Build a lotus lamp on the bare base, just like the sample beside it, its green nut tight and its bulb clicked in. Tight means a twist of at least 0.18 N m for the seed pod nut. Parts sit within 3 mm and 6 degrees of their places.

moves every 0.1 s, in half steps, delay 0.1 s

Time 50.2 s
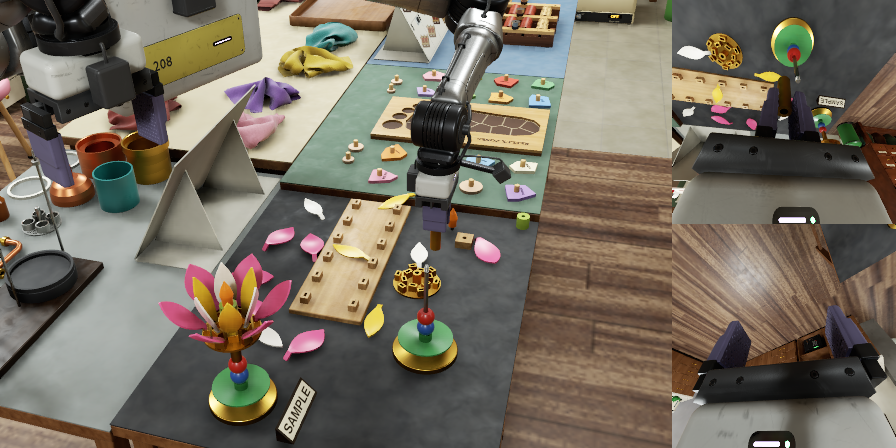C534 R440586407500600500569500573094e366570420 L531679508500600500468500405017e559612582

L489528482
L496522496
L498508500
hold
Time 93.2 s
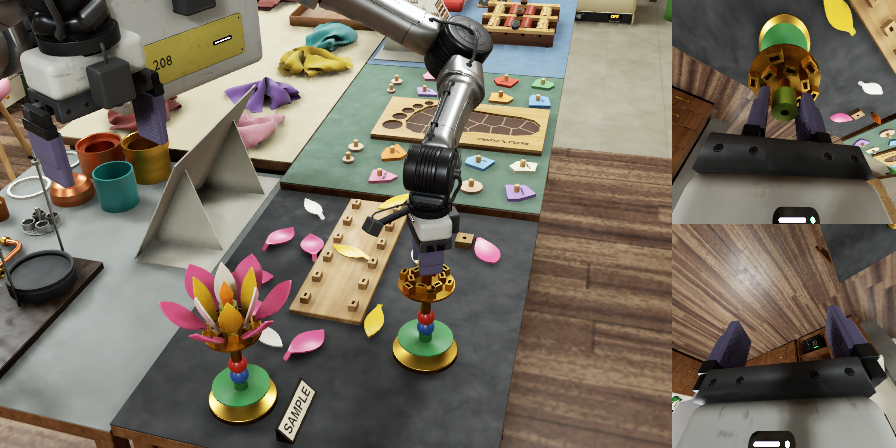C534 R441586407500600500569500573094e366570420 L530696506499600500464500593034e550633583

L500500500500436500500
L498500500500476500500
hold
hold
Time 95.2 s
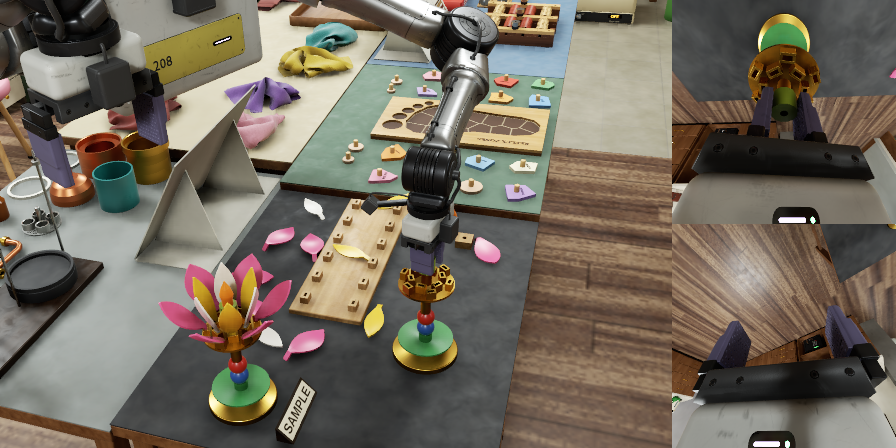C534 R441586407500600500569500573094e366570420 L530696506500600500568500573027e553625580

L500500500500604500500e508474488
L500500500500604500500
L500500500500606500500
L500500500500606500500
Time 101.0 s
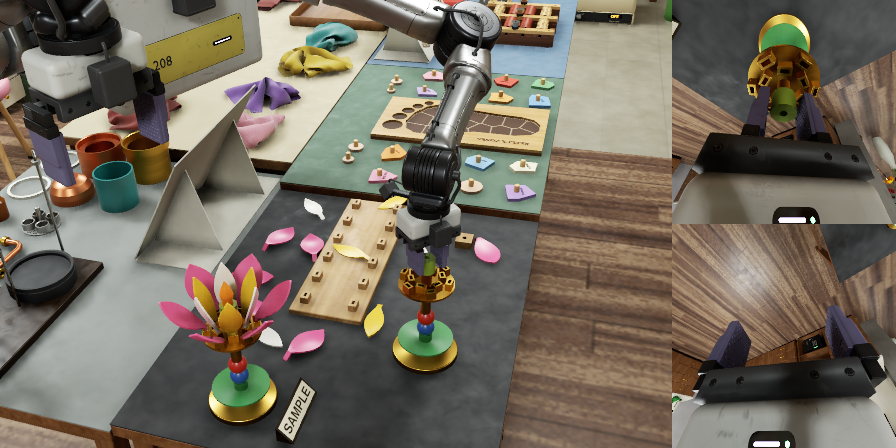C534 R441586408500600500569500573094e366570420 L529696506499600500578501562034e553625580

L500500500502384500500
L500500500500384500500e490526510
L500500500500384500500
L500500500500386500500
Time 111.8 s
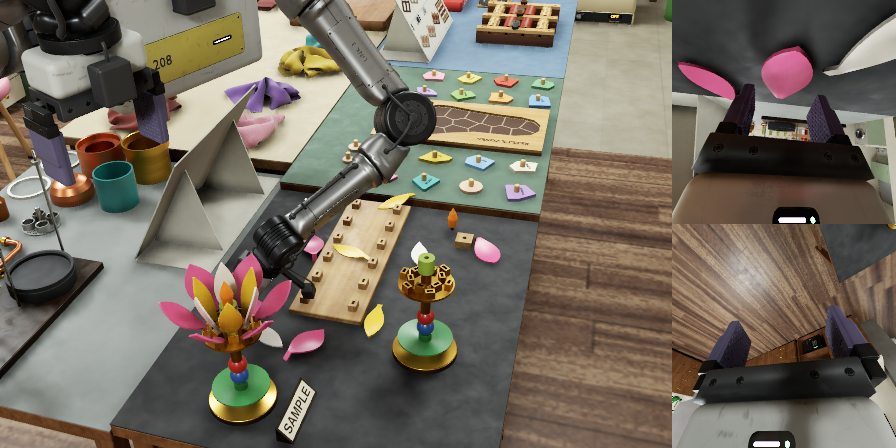C534 R441586408500600500569500573094e366570420 L443740541453586520461500408066e524659569

L500516500
hold
hold
hold
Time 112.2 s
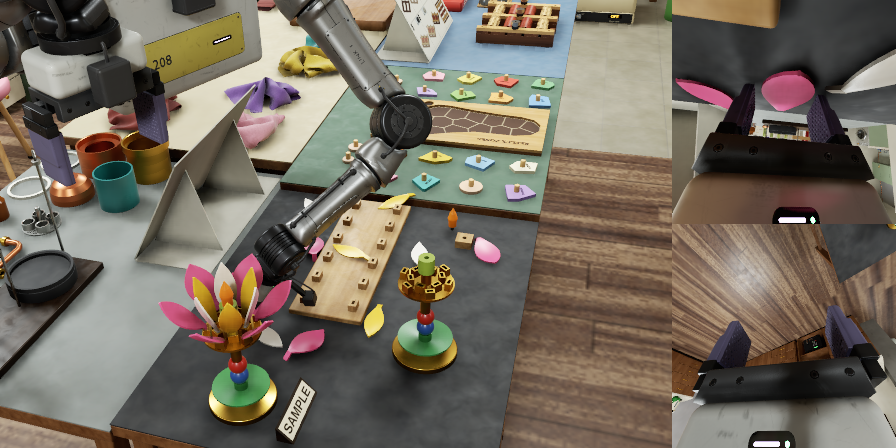C534 R441586408500600500569500573094e366570420 L443743542453586521460500408066e523660569

L500500498500500500480
hold
L500500500
hold
hold
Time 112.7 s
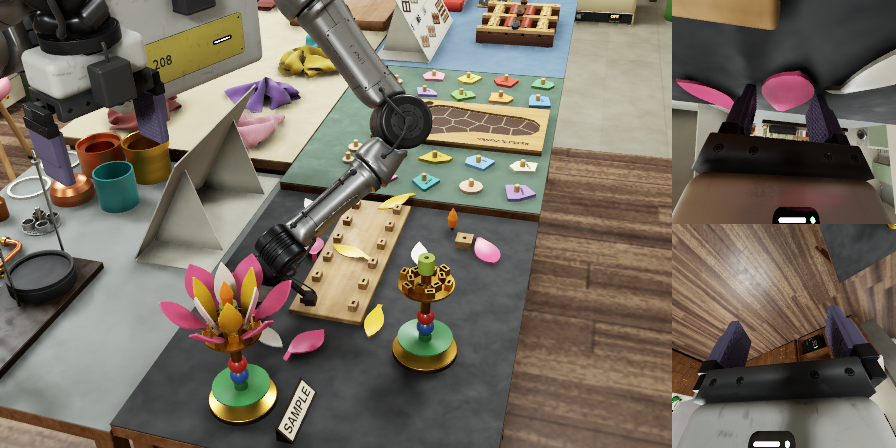C534 R441586408500600500569500573094e366570420 L443743541453586521460500408053e523660569

hold
hold
hold
L502474498
L508448494496502498500
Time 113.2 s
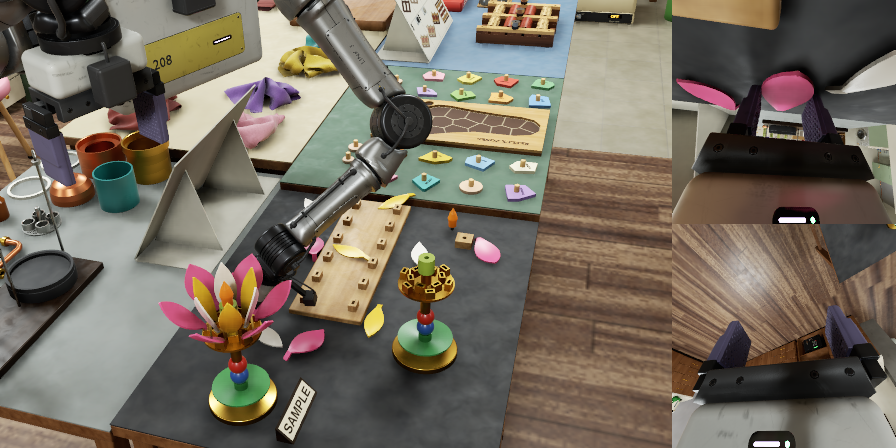C534 R441586408500600500569500573094e366570420 L443741541453586521460500408052e524659569

L531428481488508496500e546458488
L549420470482516495500
L567416460476524493500
L574418457470530489500
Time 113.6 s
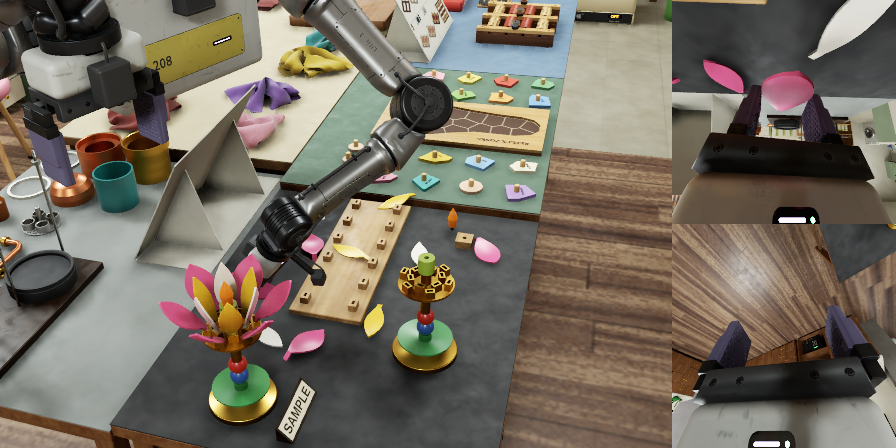C534 R441586408500600500569500573094e366570420 L453724536459590514450491414052e536647567

L580420451470532487500
L584424449472532487500
L588428447472532487500
L590432447473532485500
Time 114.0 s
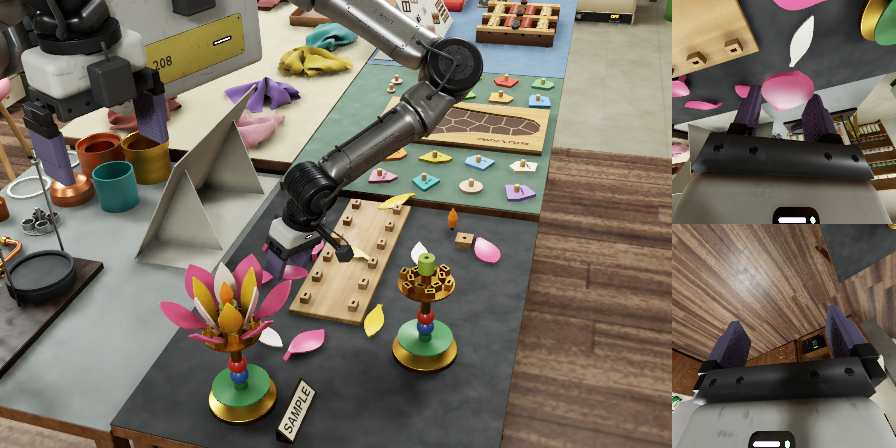C534 R441586408500600500569500573094e366570420 L471707525470595502430479432052e547629564

L592436445475532483500
L594440443477532481500
L594444443477532481500
L598450441477532479500
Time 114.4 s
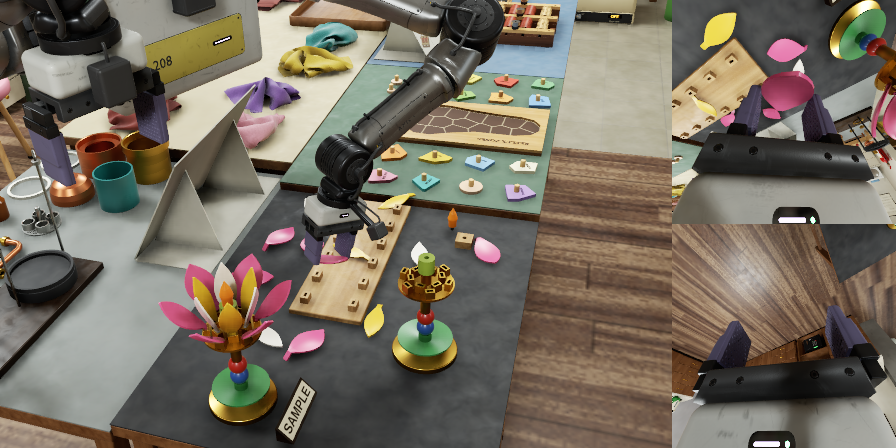C534 R441586408500600500569500573094e366570420 L492694513482598489413480455052e555611565

L600456442479532477500
L602462440481532477500
L602470438481532477500e506446498
L600480440483530477500
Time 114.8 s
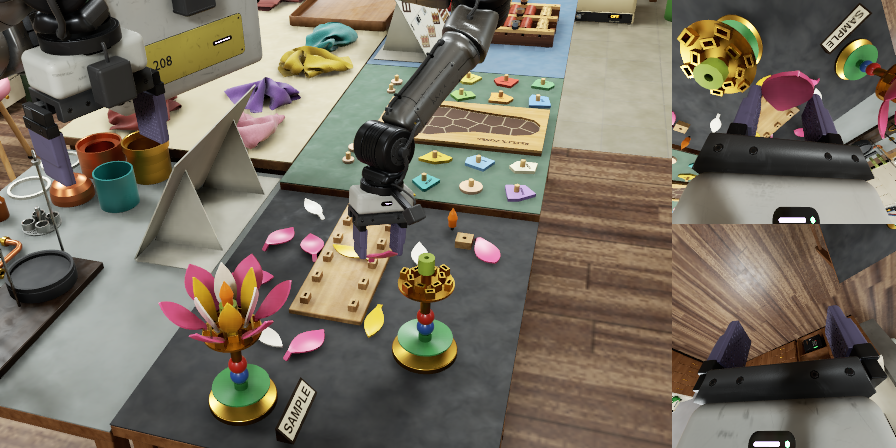C534 R441586408500600500569500573094e366570420 L514685500495597477402490480052e558597566

L588496449487522480500
L569512460491516486500
L541528475496508492500
L518536489
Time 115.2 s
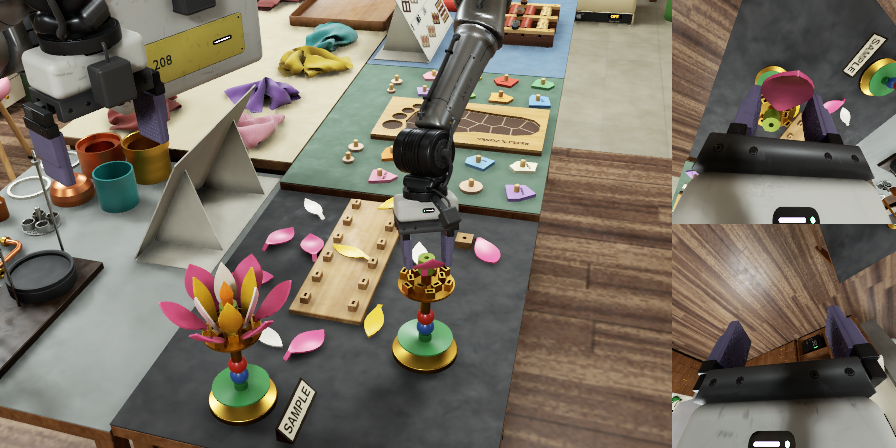C534 R441586408500600500569500573094e366570420 L530687491502596471400500493052e557596564

L504526498
hold
L500500500
hold
L498500500498502500500
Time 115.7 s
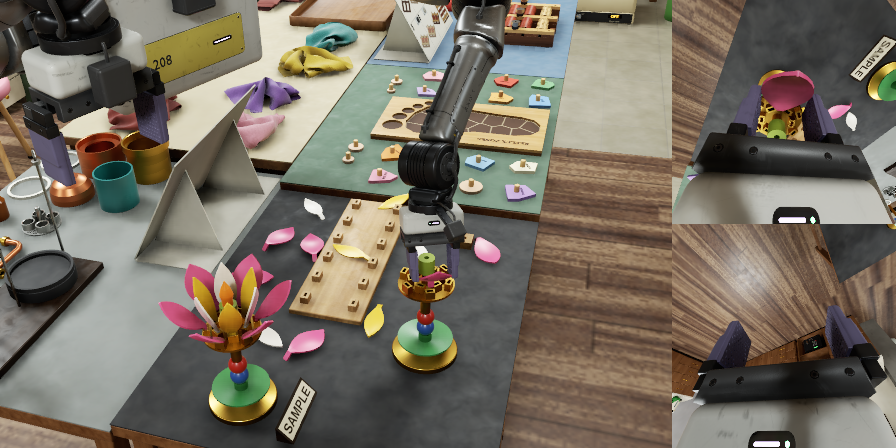C534 R441586408500600500569500573094e366570420 L530691491503596471400501493052e557598564

L498500498
L498502498496502500500
L498506498
L500510500
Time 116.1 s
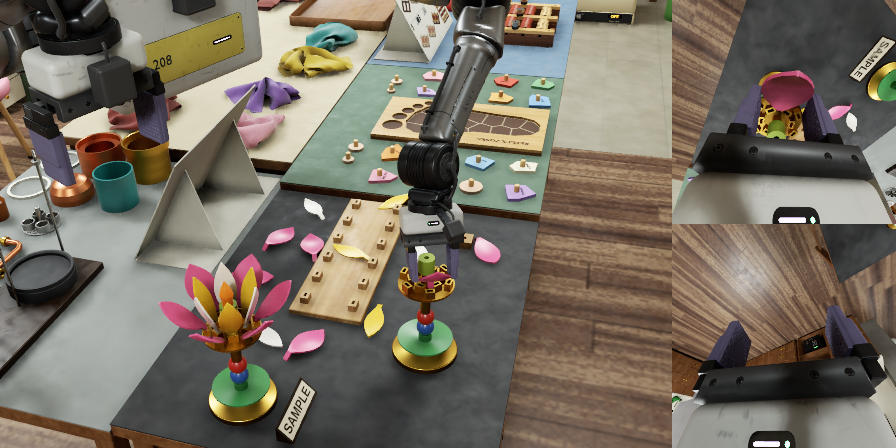C534 R441586408500600500569500573094e366570420 L530691490502595469400501495052e557599564

L500512500
L500512500
L500512500
L500512500
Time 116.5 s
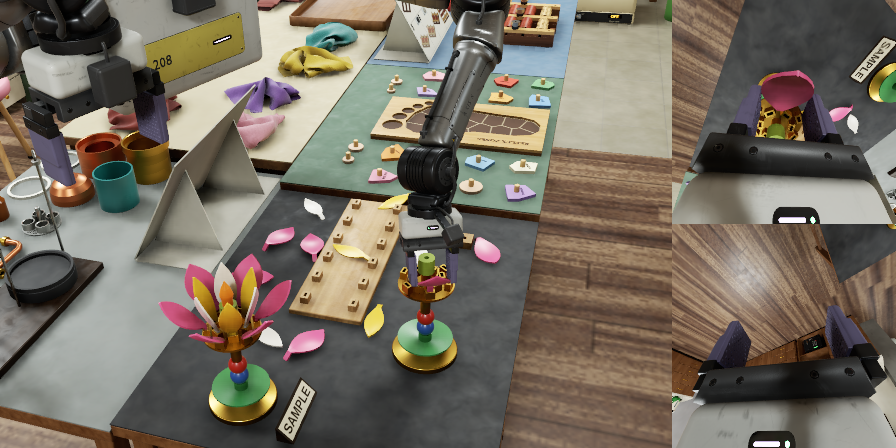C534 R441586408500600500569500573094e366570420 L530693490502595469400501495052e556601564

L500510500
L500510500
hold
hold
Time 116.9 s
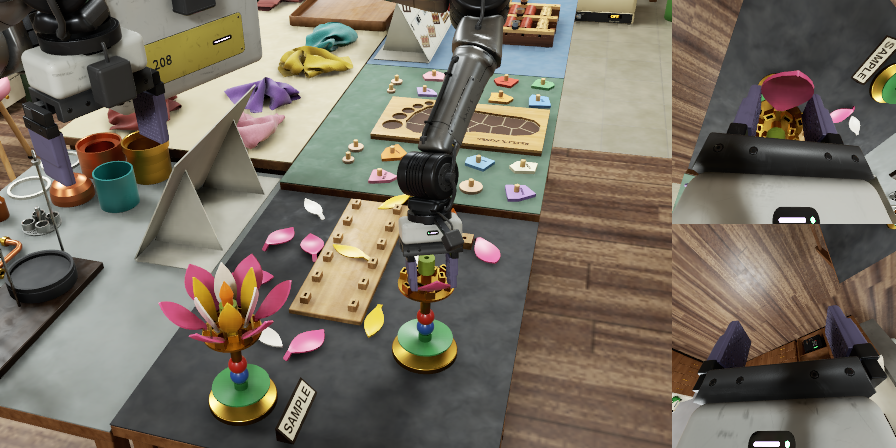C534 R441586408500600500569500573094e366570420 L530696490502595469400501495052e556602563

L500502500
hold
L500502500500500500514
hold
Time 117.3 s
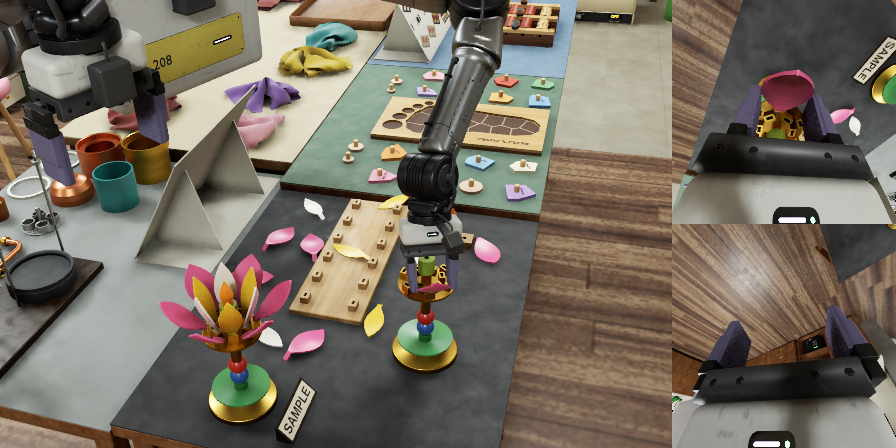C534 R441586408500600500569500573094e366570420 L530696490502595469400501495052e556602563

hold
hold
L500500500
hold
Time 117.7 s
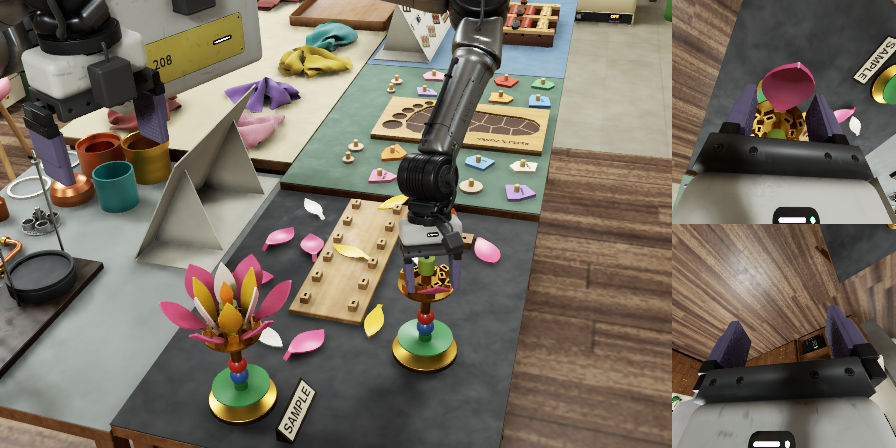C534 R441586408500600500569500573094e366570420 L530696490502595469400501495066e556602563

hold
hold
L492482506
L482466513
L455472516
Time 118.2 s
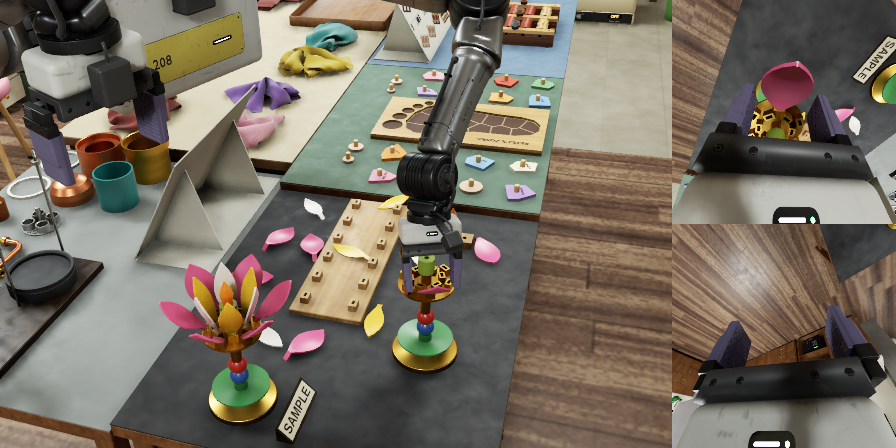C534 R441586408500600500569500573094e366570420 L529693491502595469400501495066e557600565

L427488517
L401504522
L391512530500498502500
L389518538502494506500
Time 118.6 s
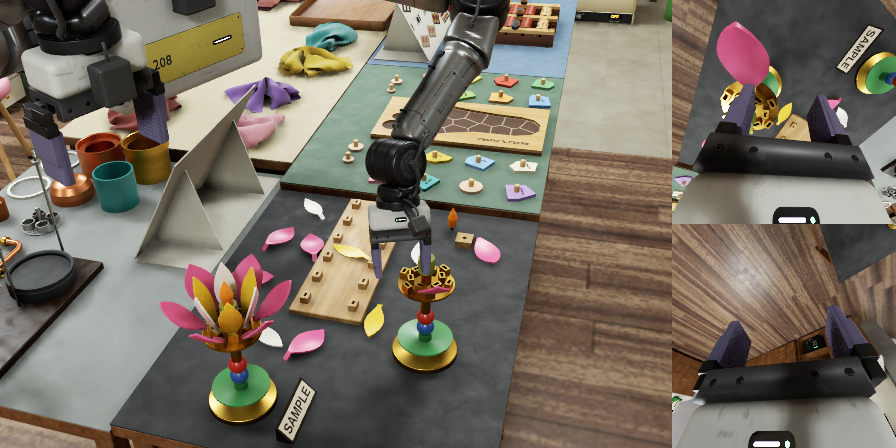C534 R441586408500600500569500573094e366570420 L512691496502595469400501494066e555605562

L392524542504486510500
L394530550507472518500
L398534556511458526500
L402538565515452531500
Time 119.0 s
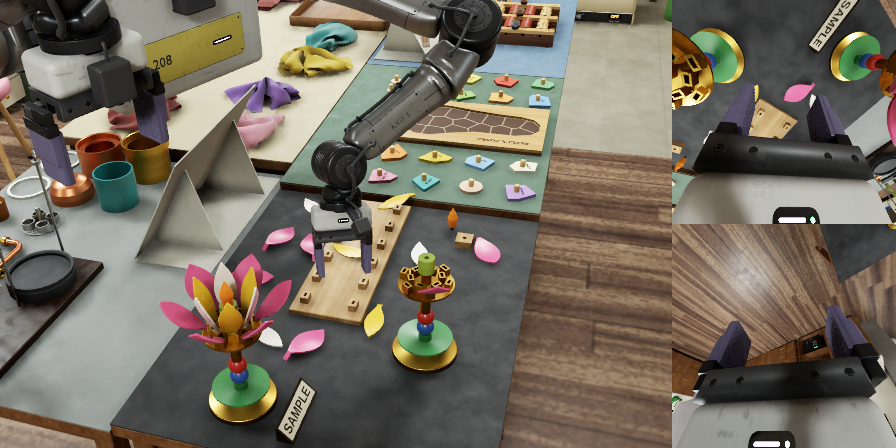C534 R441586408500600500569500573094e366570420 L488697505497596472403491478066e550621561

L405540569517452531500
L411544573519450529500
L417546579521450527500
L423548583523450525500
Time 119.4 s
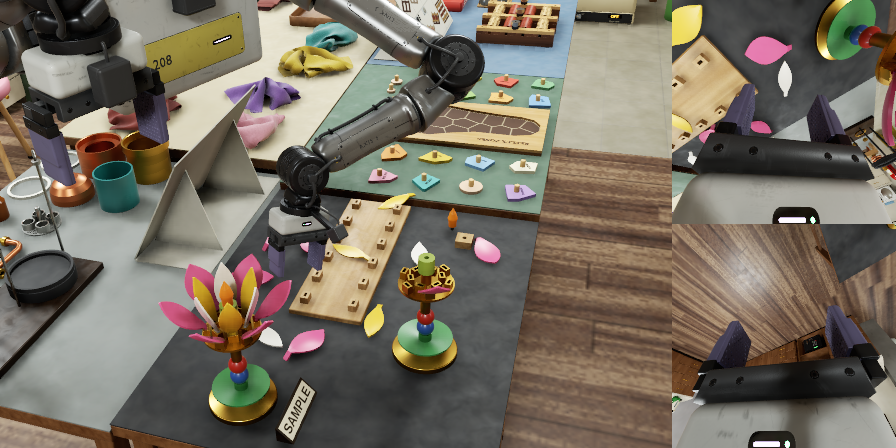C534 R441586408500600500569500573094e366570420 L468706521484597482422476442066e542640570

L429550586525452525500
L437552590525452523500
L443554592527452521500
L449556596529452519500
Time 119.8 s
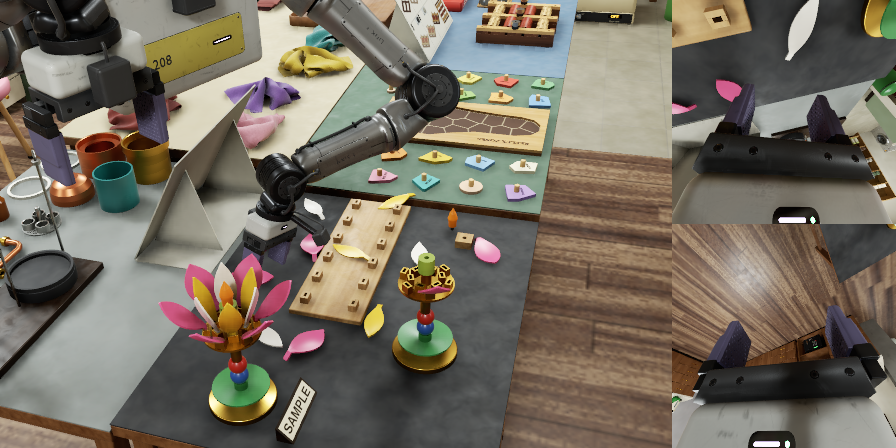C534 R441586408500600500569500573094e366570420 L453717540472596492453479414066e533655586

L455558594529452517500
L463558589527458515500
L471554577524466513500
L484546555516480507500
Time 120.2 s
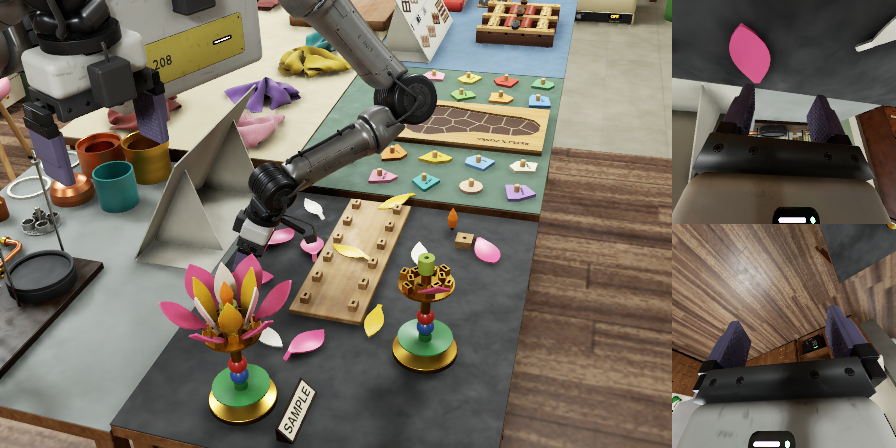C534 R441586408500600500569500573094e366570420 L443730559461592500486495401066e525662603

L493538536508490502500
L497522516
L500506506
hold
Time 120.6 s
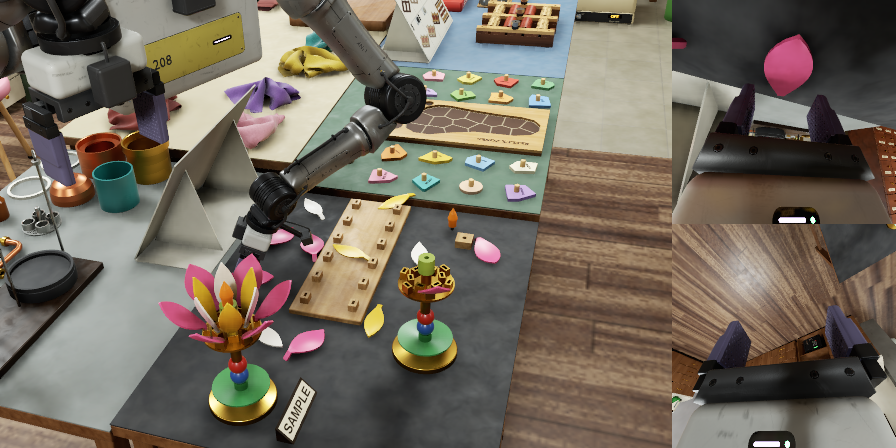C534 R441586408500600500569500573094e366570420 L441736566459591503494500400066e523663607

hold
L500516498
L500532498500502502500
L500534500
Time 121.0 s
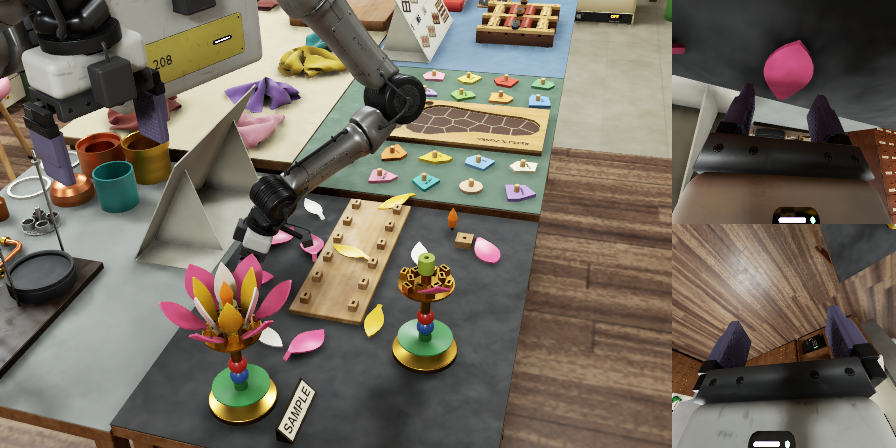C534 R441586408500600500569500573094e366570420 L441740566459591503493500400066e523664606

L500526500
L500514500
hold
hold
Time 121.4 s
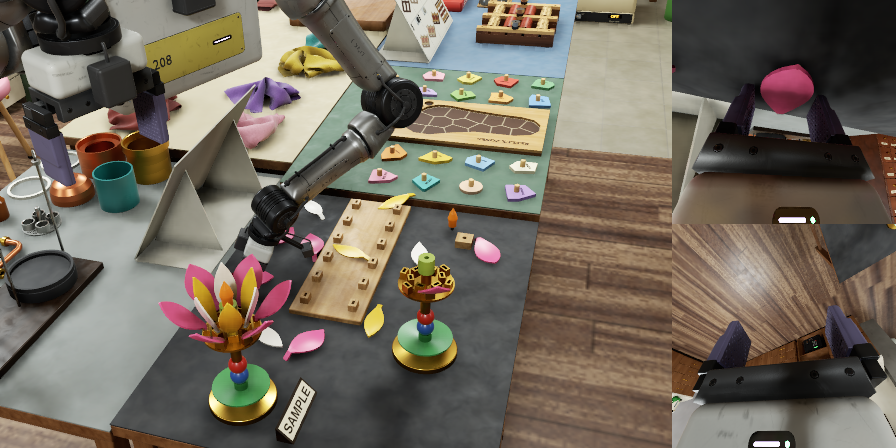C534 R441586408500600500569500573094e366570420 L441743566458591503493500400066e522665605

L502500500500500500480
hold
hold
hold
hold
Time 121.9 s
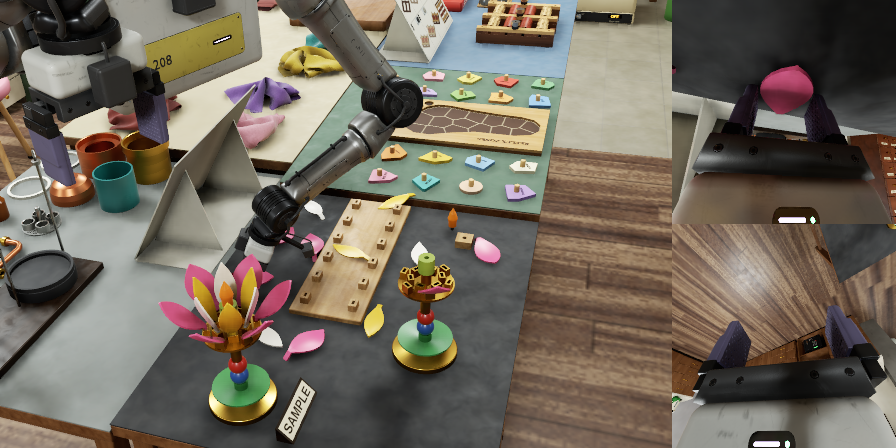C534 R441586408500600500569500573094e366570420 L442743566458591503493500400052e522664605

hold
hold
L500500500500500500493
L500500500500500500504
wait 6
L502476498
L508450494502498498500
L531432485504494492500
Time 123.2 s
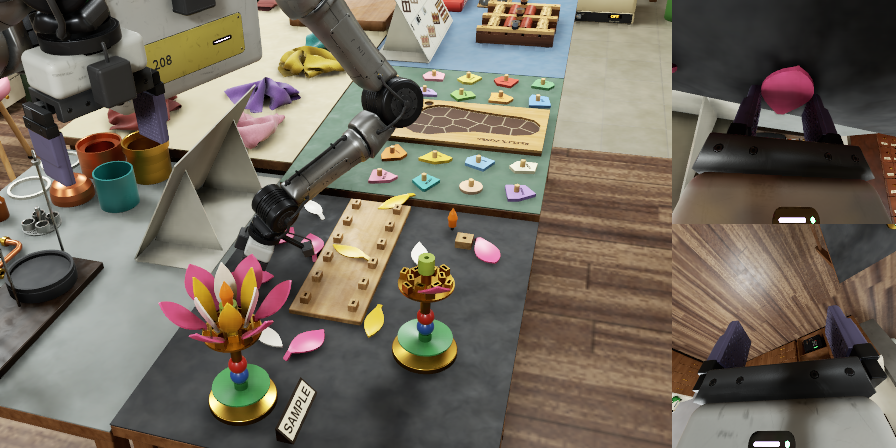C534 R441586408500600500569500573094e366570420 L442740566458591503493500400052e524663606

L553424474506492486500
L571422463511488482500
L582424457513486478500
L586426455513484476500
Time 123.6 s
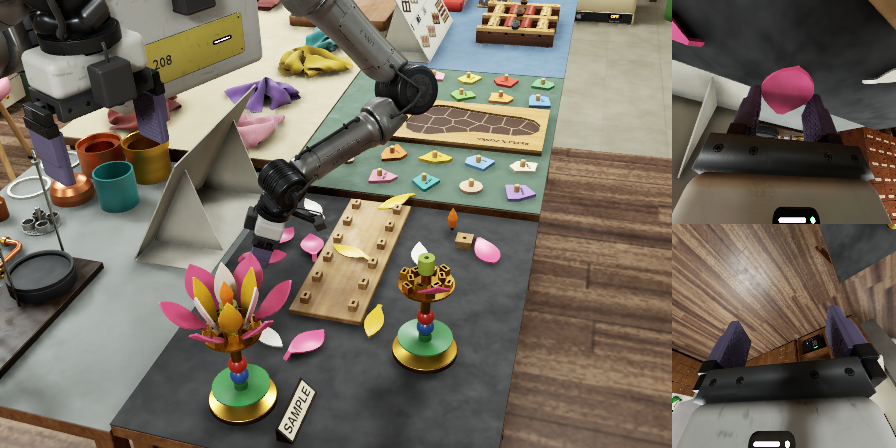C534 R441586408500600500569500573094e366570420 L454723559468595506501506400052e533656604

L588428455511484476500e545458468
L592434453511484476500
L594436451509484474500
L594440449509482474500
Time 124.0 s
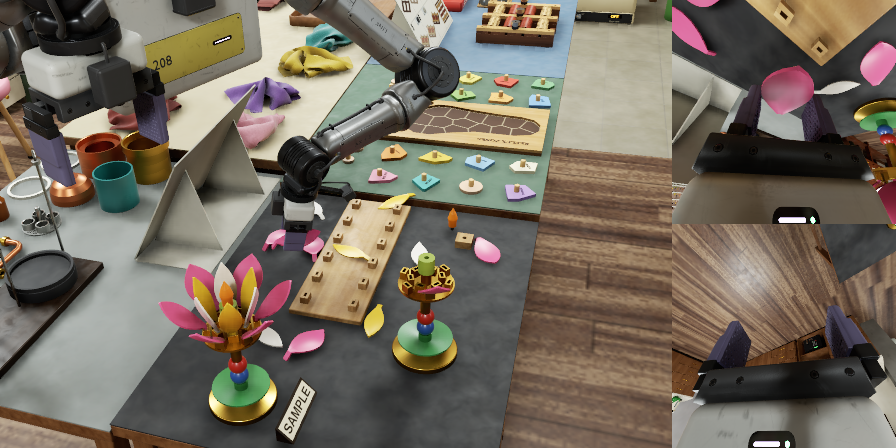C534 R441586408500600500569500573094e366570420 L474708550484598511515513402052e542646598

L596442449509482474500
L600446448507484474500
L602450448505484474500
L602456448505484474500
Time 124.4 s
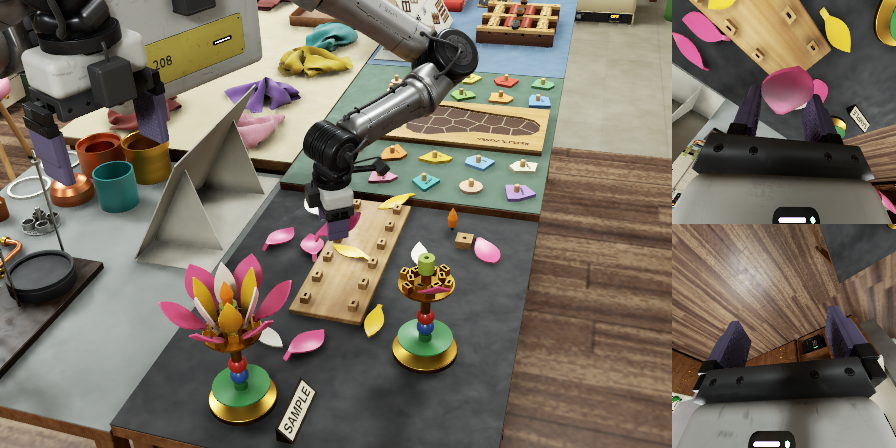C534 R441586408500600500569500573094e366570420 L495696539502599515530514406052e549637592

L602460448505484474500
L604464446503484474500
L606468444501484472500
L606476444501484472500
